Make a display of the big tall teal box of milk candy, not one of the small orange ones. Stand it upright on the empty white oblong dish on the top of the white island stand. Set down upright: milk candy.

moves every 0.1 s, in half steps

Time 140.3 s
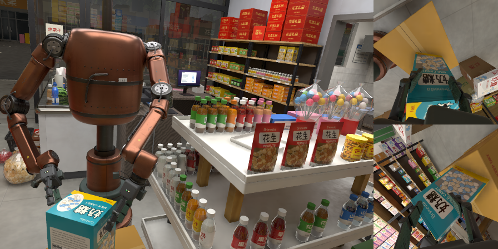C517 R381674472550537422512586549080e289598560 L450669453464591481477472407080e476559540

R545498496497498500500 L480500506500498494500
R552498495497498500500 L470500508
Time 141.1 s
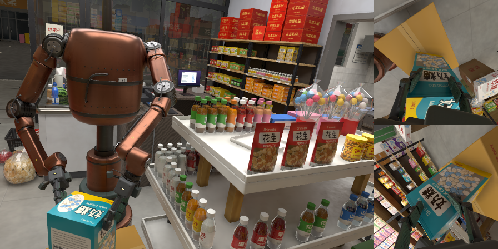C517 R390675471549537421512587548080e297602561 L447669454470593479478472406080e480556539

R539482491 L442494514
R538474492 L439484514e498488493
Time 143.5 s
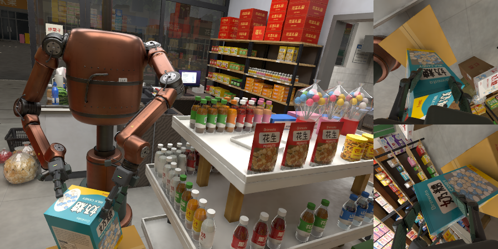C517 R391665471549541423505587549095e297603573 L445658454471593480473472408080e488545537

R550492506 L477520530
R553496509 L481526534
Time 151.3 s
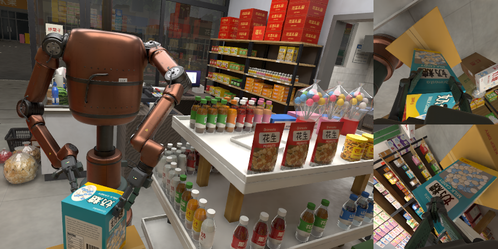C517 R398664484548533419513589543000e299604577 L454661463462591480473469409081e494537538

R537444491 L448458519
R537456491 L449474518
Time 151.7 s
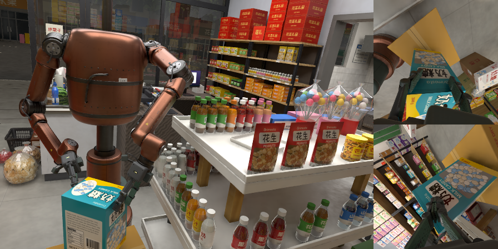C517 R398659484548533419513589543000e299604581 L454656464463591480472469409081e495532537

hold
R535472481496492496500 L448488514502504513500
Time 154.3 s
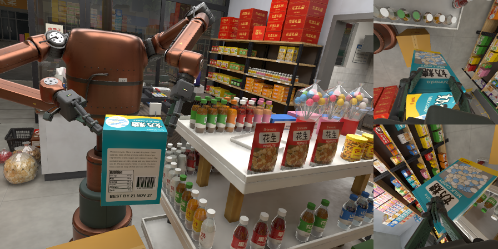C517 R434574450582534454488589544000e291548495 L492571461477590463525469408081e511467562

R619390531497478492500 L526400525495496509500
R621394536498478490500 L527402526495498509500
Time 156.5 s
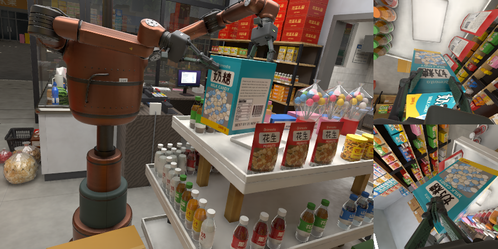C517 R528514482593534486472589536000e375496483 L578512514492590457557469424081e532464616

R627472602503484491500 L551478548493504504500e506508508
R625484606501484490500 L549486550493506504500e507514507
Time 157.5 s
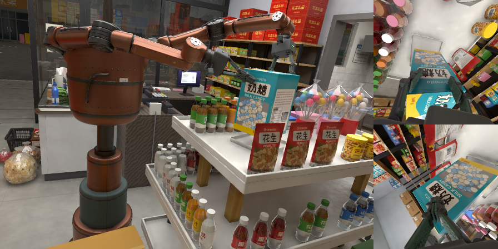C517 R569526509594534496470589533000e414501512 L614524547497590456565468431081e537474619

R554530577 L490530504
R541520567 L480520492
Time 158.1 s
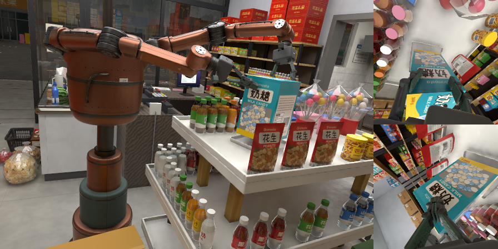C517 R573531514594533497470590532000e421506521 L619531552498589455566468433081e538477620

hold
hold
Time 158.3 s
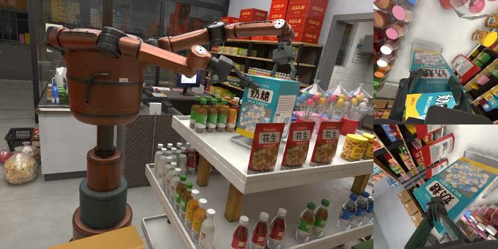C517 R573531514594533497470590532000e421506521 L618531552498590455566468433081e538477620

R514498546505494491500 L457488464497520503500
R514502546508496491500 L460490464500522503500
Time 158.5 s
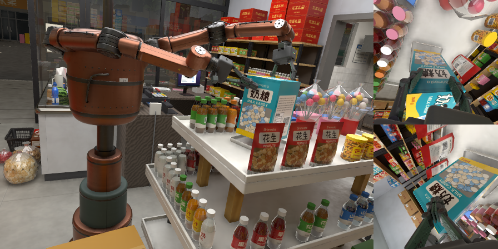C517 R573532514594533496470589533000e420506520 L619531552499590457566468432081e538477620

R514512546510498490500 L458496463500522503500
R515516545 L458506463497520503500
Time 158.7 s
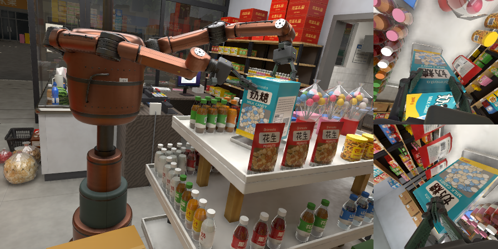C517 R573534514595532495471589535000e420510520 L619531552499591458565469430081e538477617

R515528545507496490500 L457520464496520504500
R517534546 L458532468
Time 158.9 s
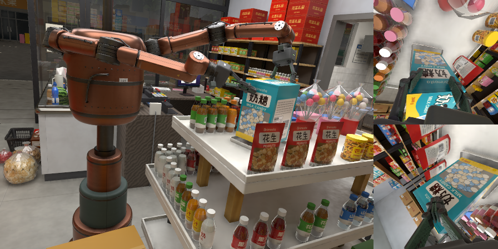C517 R573537514595531495472589536000e420514519 L619534551499591459564469430081e538478618

R517534546 L457534470
R518526545 L458528468e500504494
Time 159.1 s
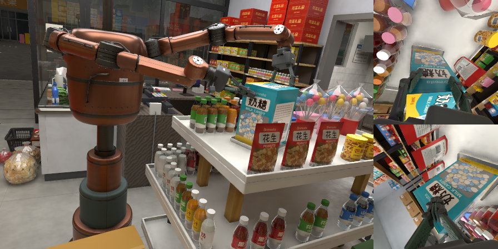C517 R573542514595531495473589536000e420519520 L619538552499591459564469430081e539479619

R516518544 L457520467
R516512544 L457514467
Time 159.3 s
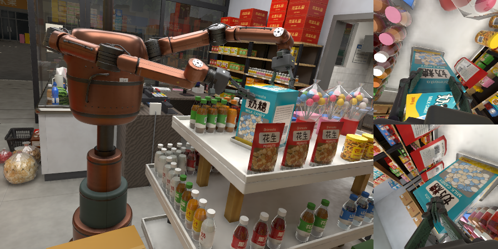C517 R573543515595531495473589536000e420521520 L619540552499591458564468430081e539479619

R515508542 L454506467
hold
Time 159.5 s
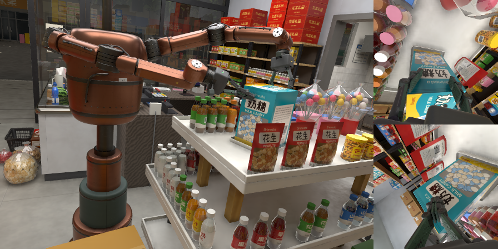C517 R572543515595530495474589537000e420522520 L618540552499591458564468430082e539479619

R521508542 L461504465497518506500
hold
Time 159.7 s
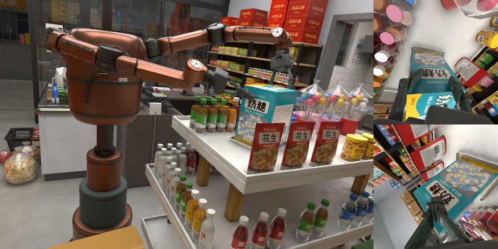C517 R572543515595529495474589537000e420523520 L618540552499591458564468430082e539479620

hold
R518506534501494499500 L470502471499514504500
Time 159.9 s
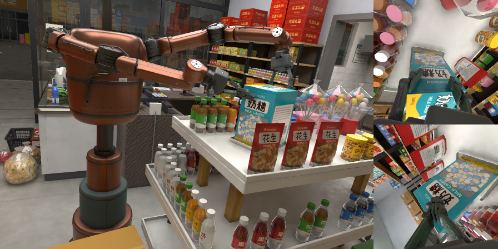C517 R572543515596529495474589537000e420523520 L618540552499591458564468430082e539479620

R510502524501496499500 L478500479497510503500
R505500513500498500500 L488498489499506501500
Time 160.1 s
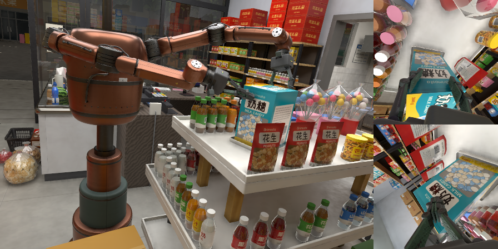C517 R572543514595529496474589537000e420523520 L618540552500591458564468430081e539479620

R497496503499500499500 L497496497499502501500
R487494493 L509494508500500500500
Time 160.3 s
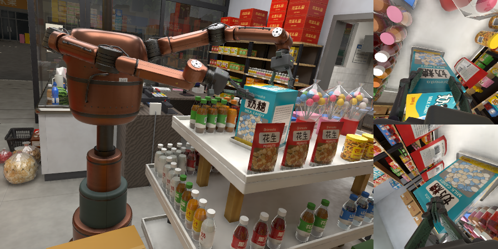C517 R572543515595529495474590536000e419523520 L618540552500591459564468430080e539479620

R477494484501500499500 L517492517
R478496479 L516494518
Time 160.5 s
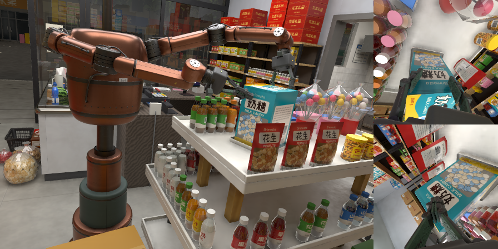C517 R570542513596529495475590537000e418524517 L620540554500591459564468430080e539479619

R486498486
hold
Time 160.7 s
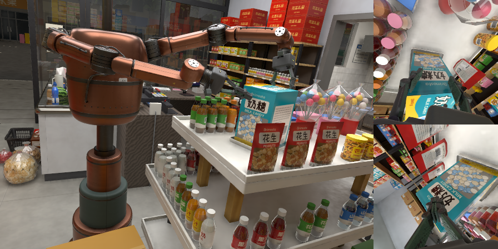C517 R569542512596529495475589537000e417524516 L621539554500591459564468430080e539480618

hold
hold
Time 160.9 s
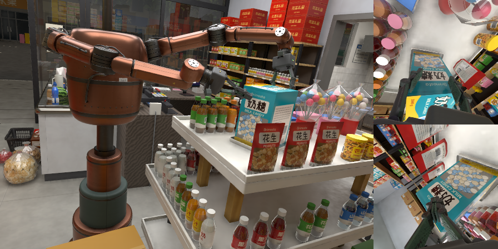C517 R569542512596529495475589537000e416524515 L621539554500591458564468430080e539480618

hold
hold
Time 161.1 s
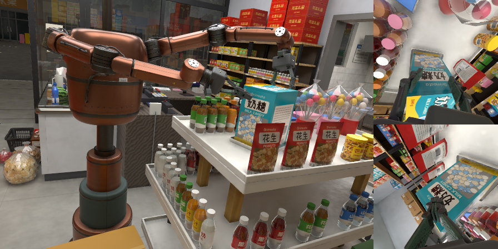C517 R569542512596529495475589537000e416524515 L621539554500591458564468430080e539480618

L499496499
R496498499 L497496500
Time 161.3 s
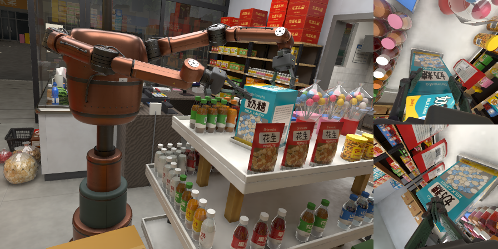C517 R569542512596529495475589537000e416524515 L621539554500591459564468430080e539480618

L497496500
hold
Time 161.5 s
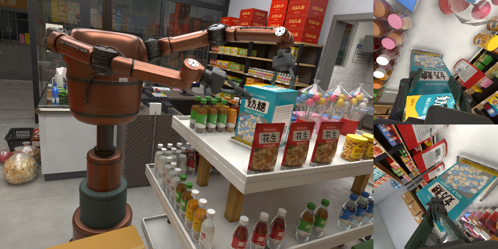C517 R569542512596529495475589537000e416524515 L621539554500591459564468430080e539480618

hold
R480482492500500500540 L496482516500500500520
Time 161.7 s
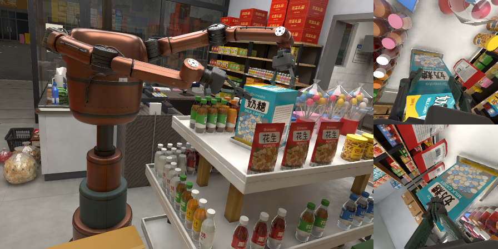C517 R569542512596529495474589537000e416524515 L621539554500591459564468430080e539480618

R460466487500500500540 L495462531
R440444479500500500540 L491438550
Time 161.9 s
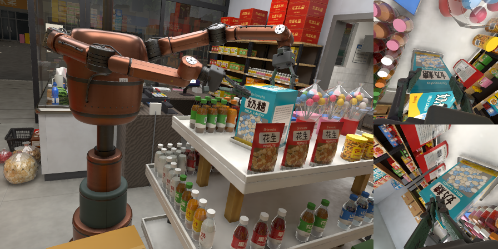C517 R565539510595529495475589537007e413523511 L621535558500591459564468430090e539479620

R426430479500500500540 L484422560
R420418476500500500540e432440426 L480412564e485476550
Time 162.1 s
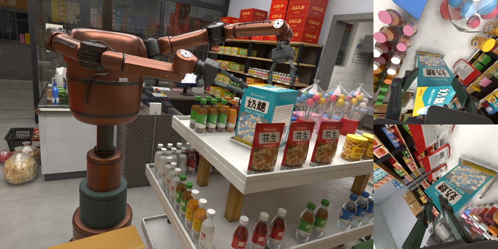C517 R558532508596529495475589537024e408520504 L620528563500591458564468430100e538477624

R422416480500500500540e432432432 L479410563
R430422483500498500540 L479416557
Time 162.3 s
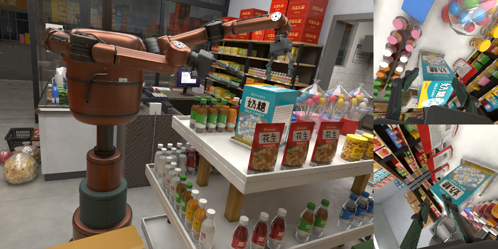C517 R551525506596529494475590537042e402514498 L618520569500591458564468430100e536475629

R440430487500498500540 L478426549
R456446491500498500540 L481442537
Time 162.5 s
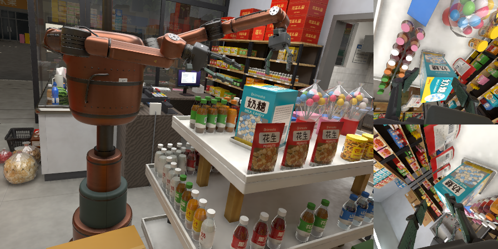C517 R546518505596529495475590537060e396509494 L616513573500591458564468430100e535474633

R472462495500500500540 L485460524
R486482497500500500535 L492480511
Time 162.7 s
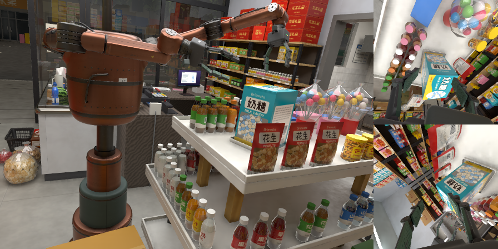C517 R544516505596529495475590537078e393506492 L615510575500591458564468430100e535474635

L497492503
hold
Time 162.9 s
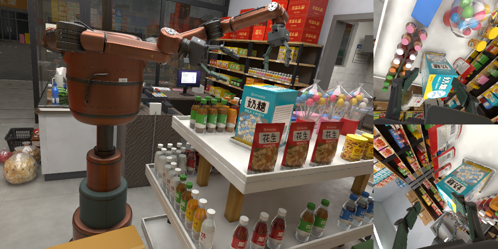C517 R544515505596529495475590537096e393505492 L615510576500591458564468430100e535474635

hold
hold
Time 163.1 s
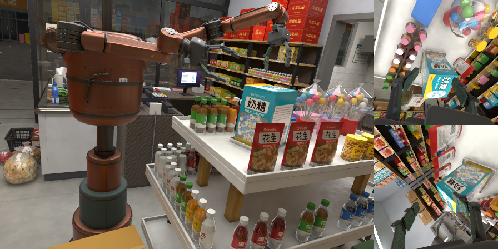C517 R544515505596529495475590537100e393505492 L615510575500591459564468430100e535474635

hold
hold
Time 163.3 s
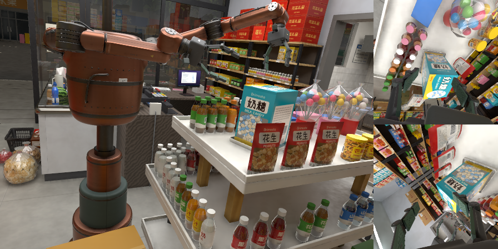C517 R544515505596529495475590537100e393505492 L615509576500591459564468430100e535474635

hold
hold
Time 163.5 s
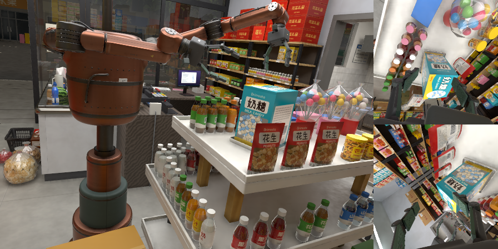C517 R544515505596529495475590537100e393505492 L615510576500591459564468430100e535474635

hold
hold
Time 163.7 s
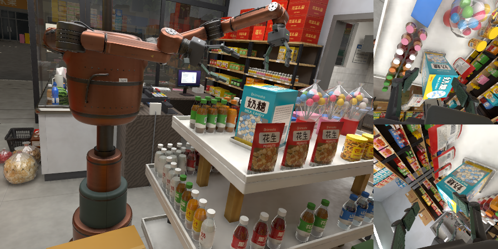C517 R544515505596529495475590537100e393505492 L615510576500591459564468430100e535474635

hold
hold
